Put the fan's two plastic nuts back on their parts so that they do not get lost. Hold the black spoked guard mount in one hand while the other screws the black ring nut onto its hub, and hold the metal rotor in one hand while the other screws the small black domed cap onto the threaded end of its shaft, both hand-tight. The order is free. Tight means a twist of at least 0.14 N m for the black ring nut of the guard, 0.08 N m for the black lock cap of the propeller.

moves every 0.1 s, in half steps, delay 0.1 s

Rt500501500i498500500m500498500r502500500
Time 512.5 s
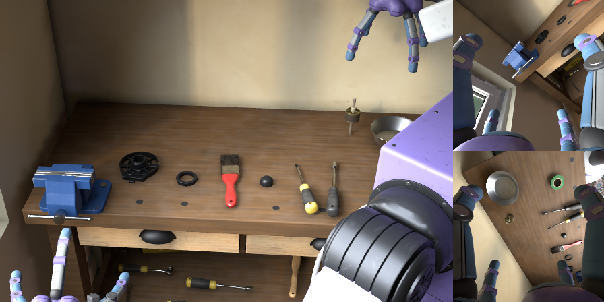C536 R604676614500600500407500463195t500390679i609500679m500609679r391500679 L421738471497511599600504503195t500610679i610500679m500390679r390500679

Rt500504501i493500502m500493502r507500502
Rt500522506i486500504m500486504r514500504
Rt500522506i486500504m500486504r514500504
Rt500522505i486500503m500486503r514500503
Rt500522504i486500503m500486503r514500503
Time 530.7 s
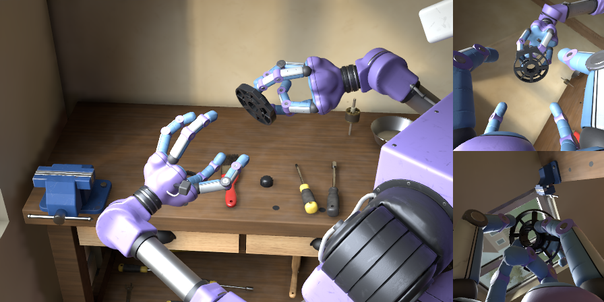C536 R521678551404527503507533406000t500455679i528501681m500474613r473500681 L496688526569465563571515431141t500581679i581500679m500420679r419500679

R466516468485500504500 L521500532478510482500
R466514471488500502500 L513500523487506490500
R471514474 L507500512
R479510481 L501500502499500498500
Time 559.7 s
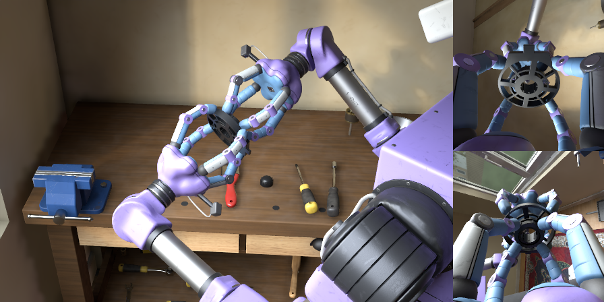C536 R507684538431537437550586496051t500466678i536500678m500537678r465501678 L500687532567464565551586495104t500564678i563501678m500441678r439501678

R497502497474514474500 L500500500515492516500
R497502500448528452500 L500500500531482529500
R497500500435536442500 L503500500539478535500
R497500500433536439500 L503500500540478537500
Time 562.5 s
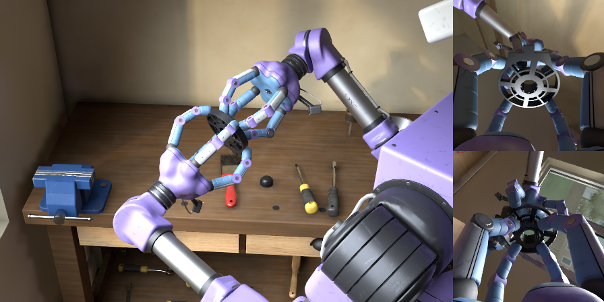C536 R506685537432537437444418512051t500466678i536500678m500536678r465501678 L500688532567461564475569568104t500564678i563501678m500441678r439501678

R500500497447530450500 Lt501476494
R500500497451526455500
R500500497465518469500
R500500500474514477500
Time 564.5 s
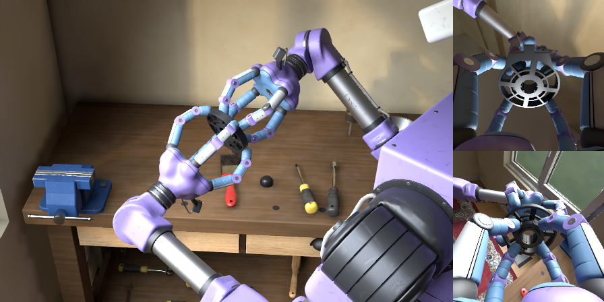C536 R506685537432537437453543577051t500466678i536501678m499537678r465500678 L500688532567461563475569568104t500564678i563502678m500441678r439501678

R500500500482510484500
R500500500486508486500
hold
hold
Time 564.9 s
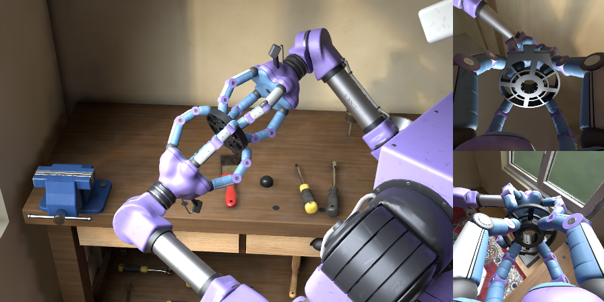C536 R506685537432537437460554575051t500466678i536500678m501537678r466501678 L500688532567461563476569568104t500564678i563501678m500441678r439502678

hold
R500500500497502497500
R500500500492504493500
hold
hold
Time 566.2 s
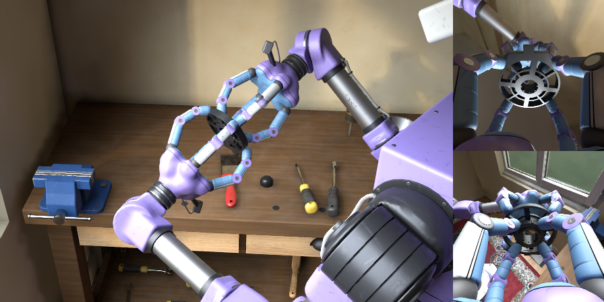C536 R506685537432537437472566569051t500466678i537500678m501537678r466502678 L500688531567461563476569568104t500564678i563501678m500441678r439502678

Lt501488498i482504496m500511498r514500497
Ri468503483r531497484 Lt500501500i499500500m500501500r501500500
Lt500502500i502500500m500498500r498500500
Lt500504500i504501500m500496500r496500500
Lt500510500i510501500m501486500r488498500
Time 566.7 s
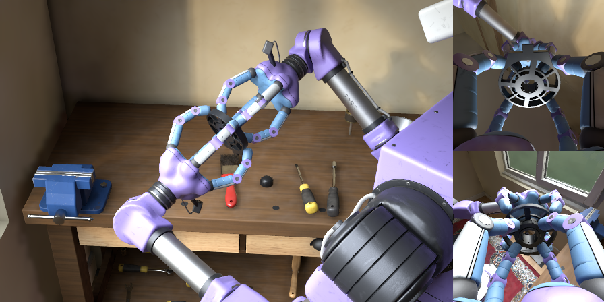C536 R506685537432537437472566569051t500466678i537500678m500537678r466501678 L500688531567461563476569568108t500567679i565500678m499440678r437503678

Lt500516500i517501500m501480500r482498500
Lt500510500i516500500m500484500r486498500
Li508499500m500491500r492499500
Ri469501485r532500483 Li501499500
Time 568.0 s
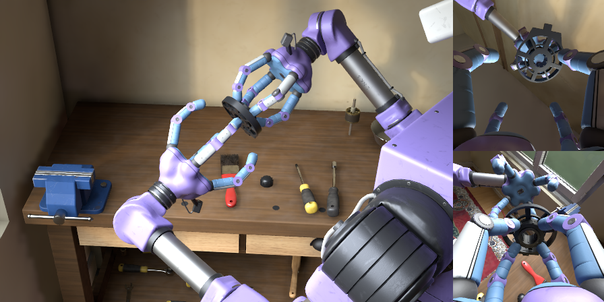C536 R513687554432551447462538585051t500466678i536501678m500537678r465500678 L500688532567461564475569568140t500580679i580500678m500420679r420501679

R441572522573470508500 L494500489501500502500
R439570516572466504500 L480500472501500504500
R437570517570462498500 L468500454502498509500
R435570519567458490500 L457498440502498512500
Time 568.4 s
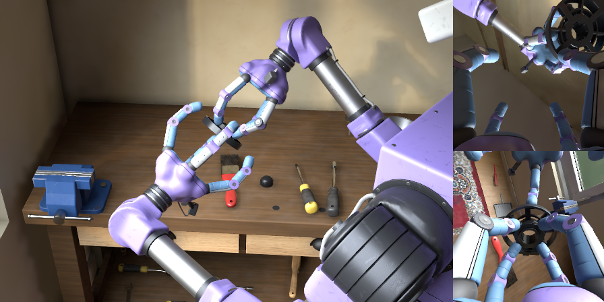C536 R501702560439570464442491581051t500466678i536501678m500537678r465501678 L497688528567462564474568568141t500581679i580500678m500420679r420501679

R434574517561456484500 L458500441502500512500
R436578516556456478500 L465500454
R439584516551456471500 L479498471503500503500
R440590515545456464500 L490500485
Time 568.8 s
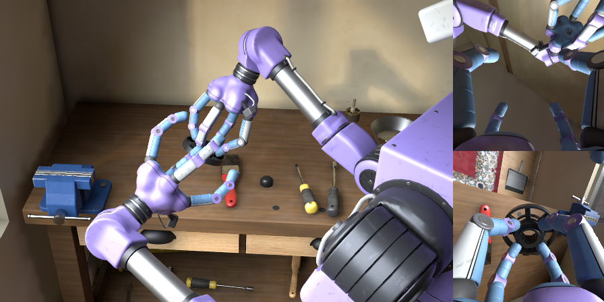C536 R488719565458588480418472549051t500466678i536501678m500537678r465501678 L490688517569466564469566569140t500580679i580500678m500420679r420501679

R446592513538460461500i469500484r532501483
R456586510529464466500 L500500500
R467576506522470470500
R475568504516478475500
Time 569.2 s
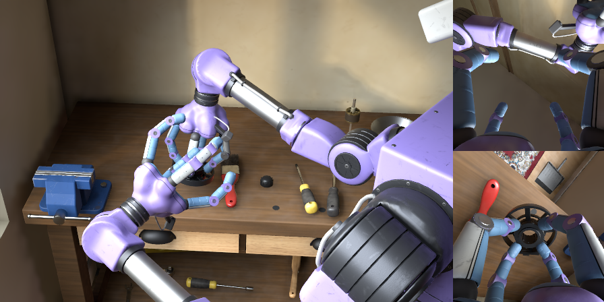C536 R479738568486599493402487517051t500466678i536500678m500537678r465501678 L489688516569466564468565569140t500580679i580500678m500420679r420501679

R480562503512484480500
R483558504508490488500
R484554503505496493500
R488544502
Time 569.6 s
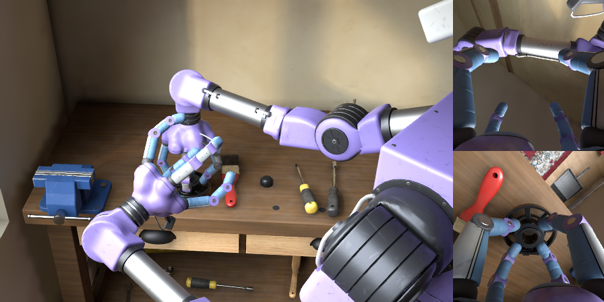C536 R476751570499600499400499507051t500466678i536500678m500537678r465501678 L489688516569466564468565569140t500580679i580500678m500420679r420501679

R490530500
R494516499
R497506500
hold
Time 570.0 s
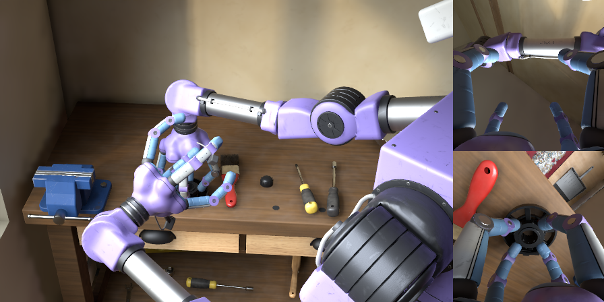C536 R475756570500600500400500507051t500466678i536500678m500537678r465501678 L489688516569466564468565569140t500580679i580500678m500420679r420501679

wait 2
Rt500519491i471500486m501469484r529501485 Lt500498500i497500500m500503500r503499500
Rt500509497i486500495m500485494r514500495 Lt500488500i487500500m500512500r512499500
Rt500499500i501500500m500501500r499500500 Lm500512500r512500500
Rt500497500i502500500m500502500r498500500 Lt500490500i487500500m500512500r512500500
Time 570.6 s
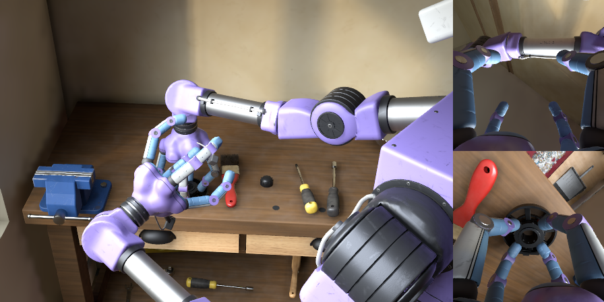C536 R475756570500600500400500507052t500465679i537500679m500537678r465501678 L489688516569466564468565569128t500574679i574500678m500426679r426500679

Rt500496500i504500500m500504500r496500500 Lt500489500i488500500m500512500r512500500
Rt500492500i507500500m500507500r492500500 Lt500489500i488500500m500512500r512500500
Rt500492500i508500500m500508500r491500500 Lt500489500i488500500m500512500r512500500
Rt500495500i504500500m500504500r494500500 Lt500488500i489500500m500512500r512500500
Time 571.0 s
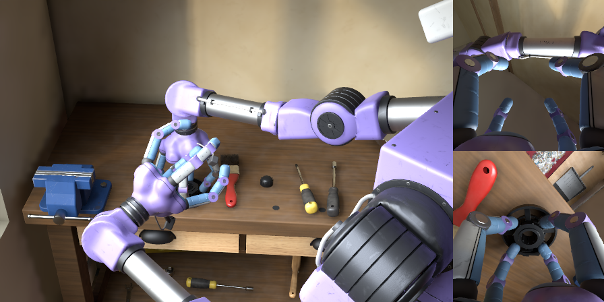C536 R475757570500600500400500507064t500458679i542500679m500542678r459501679 L489688516569466564468565569100t500560679i559500679m500440679r440500679

Lt500488500i489500500m500512500r512500500
Lt500499500i498500500m500503500r503500500
Lt500492498i488500497m500513497r512500497
Lt500499500i499500500m500501500r501500500
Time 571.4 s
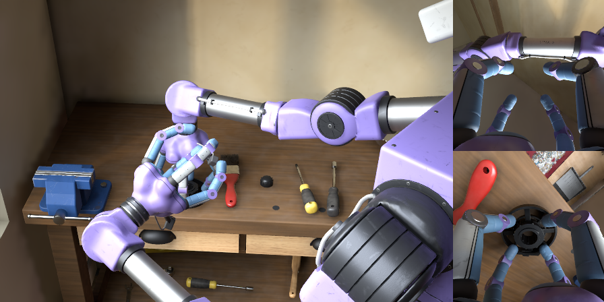C536 R475756570500600500400500507071t500455679i545500679m500545678r455501679 L489688516569466564468565569080t500551679i550500678m500451679r451500679

Lt500489497i487500496m500514496r513500496
Lt500502501i503500501m500498501r498500501
Lt500497499i495500499m500506499r506500499
Lt500503502i505500503m500494503r495500503
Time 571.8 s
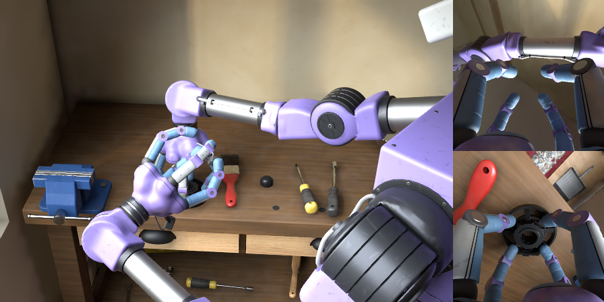C536 R475756570500600500400500507071t500455679i545500679m500545678r455501679 L489688516569466564468565569066t500545677i543500677m500459677r458500677

Lt500497500i496500500m500503500r504500500
R500486500 Lt500501501i503500501m500495501r496500501
R502466499 Li502500501
R505444496503492500500
R508430494506482501500
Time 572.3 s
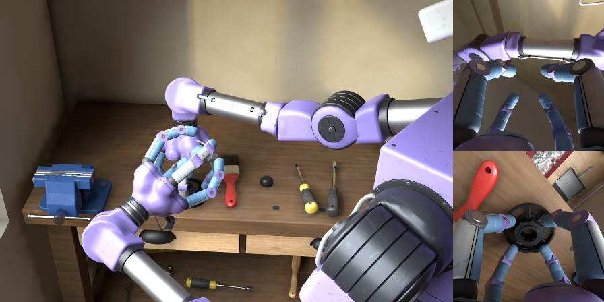C536 R475753570499600500400499507071t500455679i545500679m500545678r455501679 L489688516569466564468565569069t500545678i544500678m500456678r457500678

R512418496507474502500
R518408501510470502500
R531402506513466503500
R549406517515464503500
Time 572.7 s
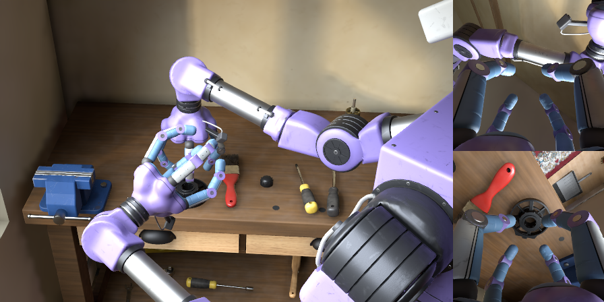C536 R477736570497600505401497490070t500455679i545500679m500545678r455501679 L489688516569466564468565569071t500545679i545500679m500454679r455500678

R571420530518466503500
R592444547518472503500
R606468556518478503500
R614486562518480501500
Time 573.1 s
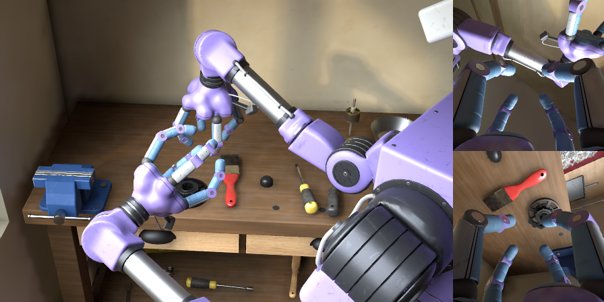C536 R491719576490598516406496466070t500455679i545500679m500545678r455501679 L489688516569466564468565569072t500545679i545500679m500454679r455500678

R615494564520480499500
R615496566519476498500
R614498565517474496500
R614498565518470493500
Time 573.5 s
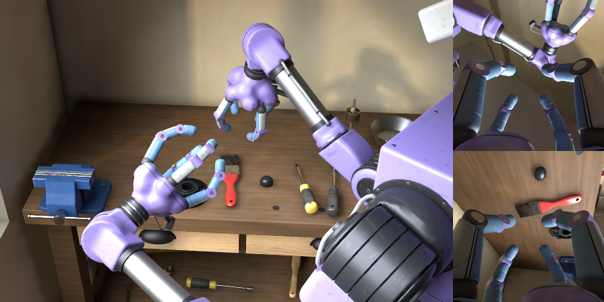C536 R514717589485595528412501452070t500455679i545500679m500545678r455501679 L489688516569466564468565569072t500545679i545500679m500454679r455500678

R613498563518468491500r500499500
R611496565516468487500
R611496565513468487500
R610496563510470487500
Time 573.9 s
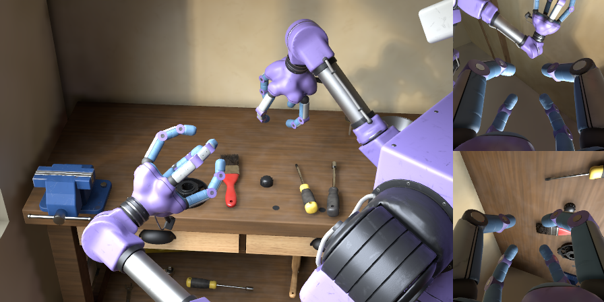C536 R538716603483592536426513434070t500455679i545500679m500545678r455500679 L489688516569466564468565569072t500545679i545500679m500454679r455500678

R609496562510472487500
R605496560507478487500
R605494560506482488500
R603496561504486489500
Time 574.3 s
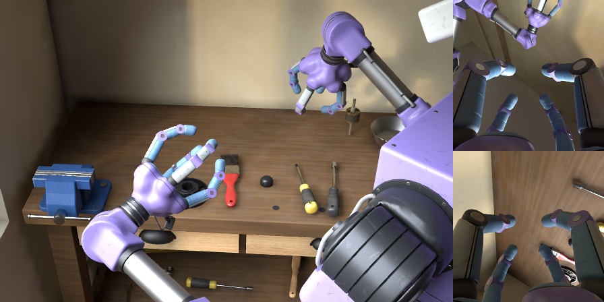C536 R561715616485591539443524422070t500455679i545500679m500545678r455500679 L489688516569466564468565569072t500545679i545500679m500454679r455500678

R602496559502488490500
R603500561502494493500
R604506565499498496500
R589522562499504498500
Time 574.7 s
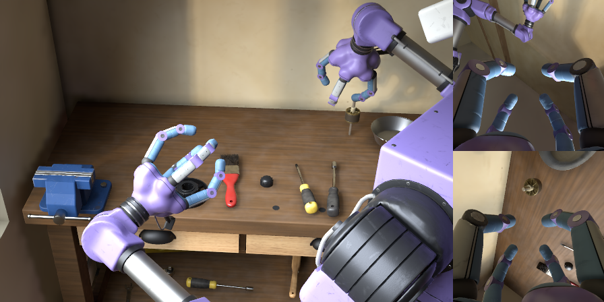C536 R582714629488591540451530418070t500455679i545500679m500545678r455500679 L489688516569466564468565569072t500545679i545500679m500454679r455500678

R560540552497508500500
R530546535498508501500
R511540520500506500500
R502526509
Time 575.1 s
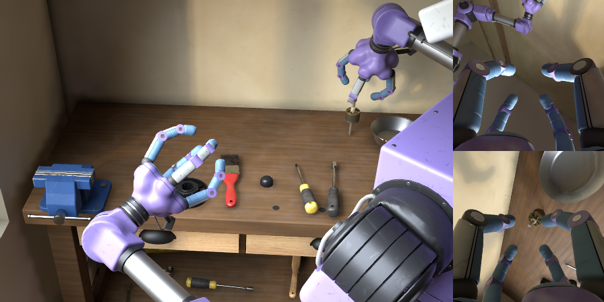C536 R596721640490591539448529419070t500455679i545500679m500545678r455500679 L489688516569466564468565569072t500545679i545500679m500454679r455500678

R497512503501502502500
hold
hold
hold
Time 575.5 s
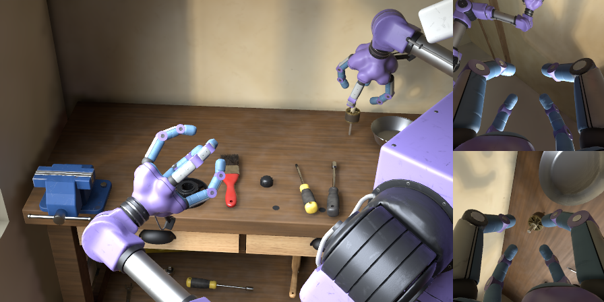C536 R596725641490591540447529420070t500455679i545500679m500545678r455500679 L489688516569466564468565569072t500545679i545500679m500454679r455500678

R495518504
R492538509t500506498i492500498m500492498r508500498
R489558512t500503500i497500500m500497500r503500500
R489566509500498497500t500507498i490500497m500490497r510500497
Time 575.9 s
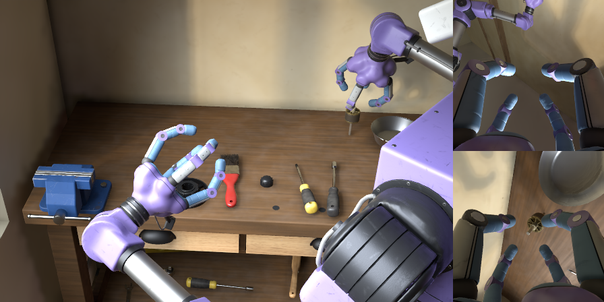C536 R596729642490591539447529420068t500456678i544500678m500544678r456500678 L489688516569466564468565569072t500545679i545500679m500454679r455500678

R492566506t500498501i501500501m500502501r499500501
R497560503500500500500t500506498i490500497m500490497r510500497
R500546500t500498501i504500502m500504502r496500502
R500530500
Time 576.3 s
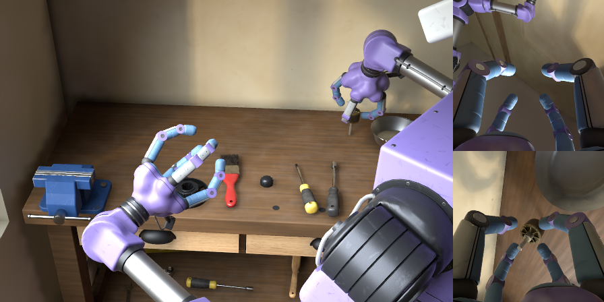C536 R594742644491592539448529420059t500460678i538500677m500539677r462500677 L489688516569466564468565569072t500545679i545500679m500454679r455500678

R500514500
Rt500498501
hold
hold
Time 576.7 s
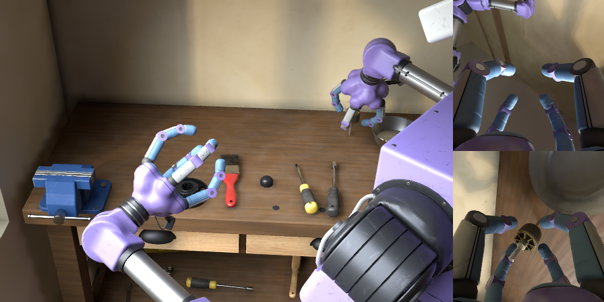C536 R594746643490592539448529420063t500459678i541500679m500541679r459500679 L489688516569466564468565569072t500545679i545500679m500454679r455500678

Rt500506500i494500500m500495500r506500500
Rt500512500i488500500m500489500r512500500
Rt500512500i488500500m500488500r512500500
Rt500512500i487500500m500488500r513500500
Rt500501499i499500499m500495499r501500499
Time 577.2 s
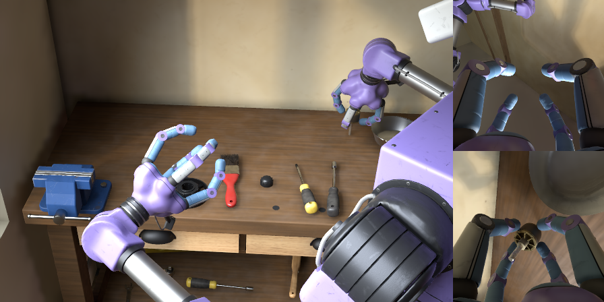C536 R594746643490592539448529420046t500468679i533500679m500534679r467500679 L489688516569466564468565569072t500545679i545500679m500454679r455500678

Rt500508495i488500493m500489493r512500493
Rt500516490i476500485m500476486r524500485
Rt500522488i468500481m500469481r532500481
Rr530500483
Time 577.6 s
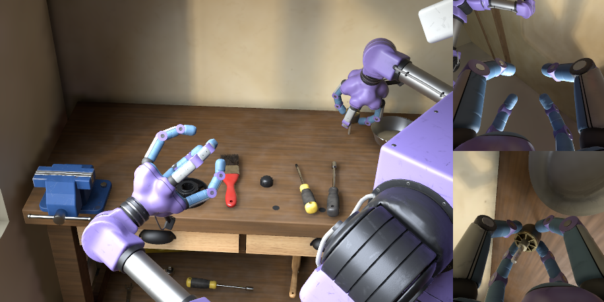C536 R594746643490592539448529420040t500471678i530500678m500531678r471500678 L489688516569466564468565569072t500545679i545500679m500454679r455500678

Rt500519490r529500484
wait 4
R500496500
hold
hold
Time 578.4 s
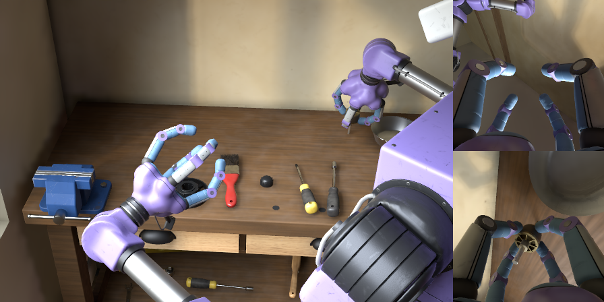C536 R594746643490592539448529420039t500472677i529501678m500530678r471500677 L489688516569466564468565569072t500545679i545500679m500454679r455500678

hold
R500478500
R500452500
R499420498498494504500
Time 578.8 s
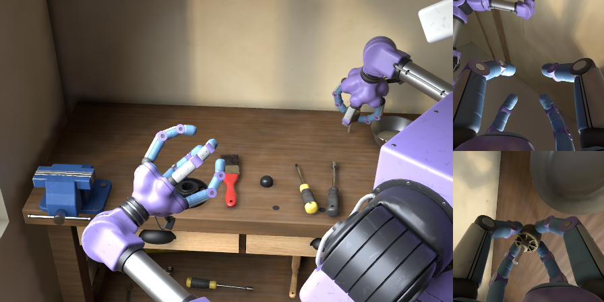C536 R594743643490592539448529420039t500472677i529501678m500530678r471500677 L489688516569466564468565569072t500545679i545500679m500454679r455500678

R497398493495488509500
R484388477492484512500m501469482
R466390455490480516500
R450406435488478520500
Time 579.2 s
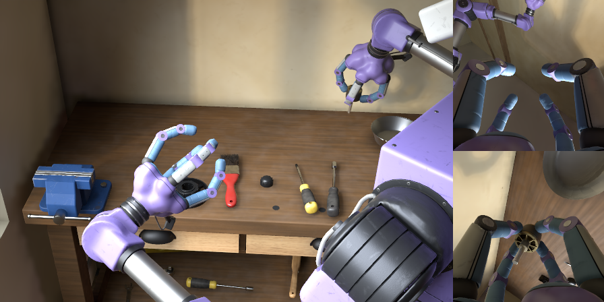C536 R591723640481592535453522415039t500472677i529501678m500530678r471500677 L489688516569466564468565569072t500545679i545500679m500454679r455500678

R440424420486478521500
R433438410483482527500
R430446407481486531500
R429450406478490533500
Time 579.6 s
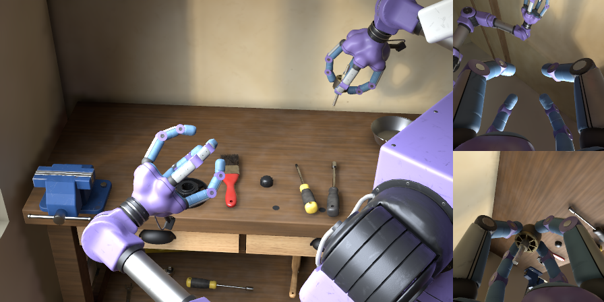C536 R578707623462590522463507407039t500472677i529501678m500530678r471500677 L489688516569466564468565569072t500545679i545500679m500454679r455500678

R426450405474492534500
R426452405469494535500
R429452406469496535500
R429452406469496535500
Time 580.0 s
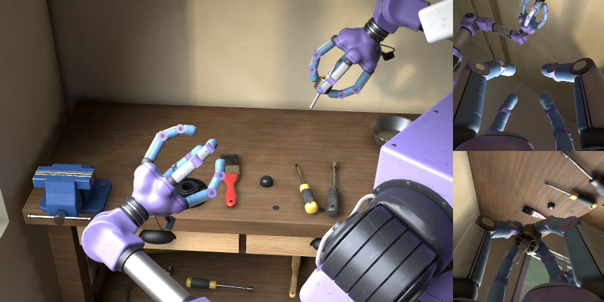C536 R562697603441581504468482407039t500472677i529500678m500530678r471500677 L489688516569466564468565569072t500545679i545500679m500454679r455500678

R428450407469494532500
R428452407472490533500m501469482r528500485
R425454407475486533500 L501500502497502500500
R426454405482484532500 L508500514488506492500
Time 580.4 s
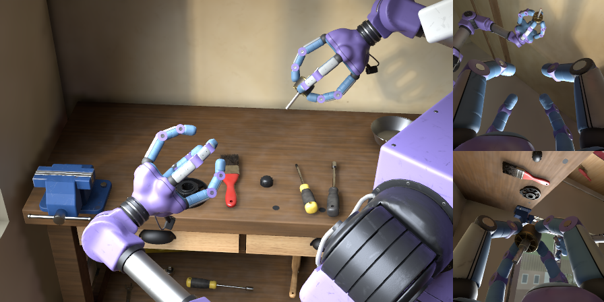C536 R547687582425564487480458411039t500472677i529500678m500530678r472500677 L489688516569466564469565569072t500545679i545500679m500454679r455500678

R425456407487482531500 L518500529479510481500
R428466414491482528500 L523500538468516469500
R429478418494484525500 L524500540459520461500
R431490424496486521500 L524500540456522461500
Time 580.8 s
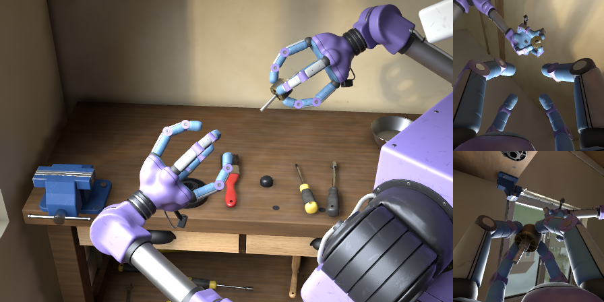C536 R531678563416546472501448414039t500472677i529500678m500530678r472500677 L493688522569466563487580558072t500545679i545500679m500454679r455500678

R436500431497490518500 L526500538458520464500
R440510438497492515500 L523500535464518468500
R441518442496494511500 L521500532470514473500
R447522450495496507500 L514500524479510484500
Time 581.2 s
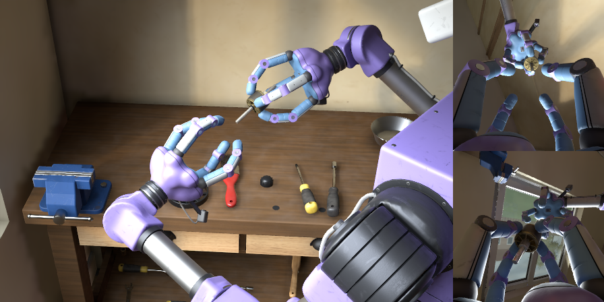C536 R518679548413534465513448416039t500472677i530500678m500530678r472500677 L498688530570465563517593533072t500545679i545500679m500454679r455500678

R460518463 L507500512489504493500
R477512478
R490504490 L502500499500500500500
hold
